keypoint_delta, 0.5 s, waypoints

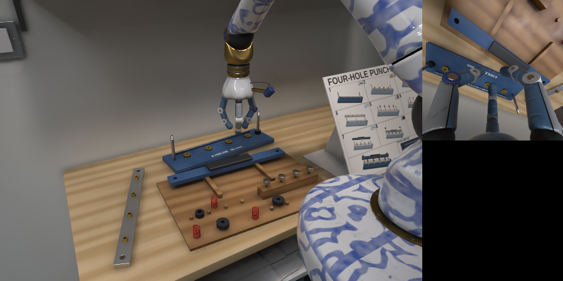R 64 356 805, -1 100 1, -88 0 -48, 32, tips 0 -24 147, 20 12 147, -21 12 147. Base. Camera 488, -2 44 90, 100 4 0

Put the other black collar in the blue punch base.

R420540328488500520511501480t500500500i500501500m500500500 B500500500
